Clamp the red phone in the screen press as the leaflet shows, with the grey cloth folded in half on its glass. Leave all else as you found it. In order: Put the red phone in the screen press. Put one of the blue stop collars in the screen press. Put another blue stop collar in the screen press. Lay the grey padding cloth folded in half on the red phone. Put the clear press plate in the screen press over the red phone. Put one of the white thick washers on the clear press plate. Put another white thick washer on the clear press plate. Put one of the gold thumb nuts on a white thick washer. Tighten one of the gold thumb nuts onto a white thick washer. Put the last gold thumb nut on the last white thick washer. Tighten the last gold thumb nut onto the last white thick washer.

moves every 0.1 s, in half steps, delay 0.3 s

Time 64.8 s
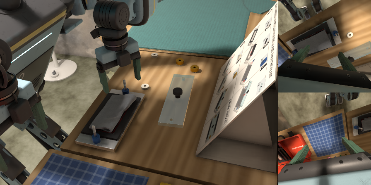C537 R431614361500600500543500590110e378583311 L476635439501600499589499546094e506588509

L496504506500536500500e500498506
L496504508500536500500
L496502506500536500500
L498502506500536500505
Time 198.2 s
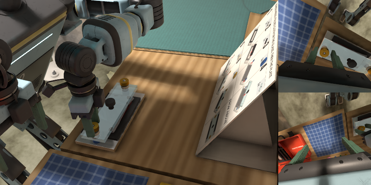C537 R431614361500600500543500590110e378583311 L456645405501600501503499600043e497592469

L500500500500396500500
L498500500500398500500
L500500500500398500500
L500500500500398500500
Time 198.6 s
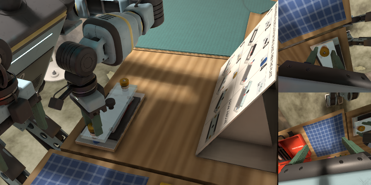C537 R431614361500600500543500590110e378583311 L456644405501600501433500574043e497591469

L500500500500398500500
L500500500500398500500
L500500500500398500500e500486502
L500500500500396500500
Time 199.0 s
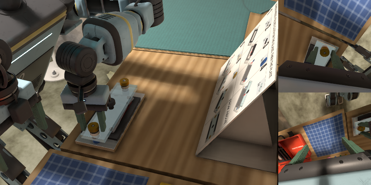C537 R431614361500600500543500590110e378583311 L455645404499600501400499507043e497590469

L500500500500398500500
L500500500500398500500
L500500500500398498500
L500500500500396500500
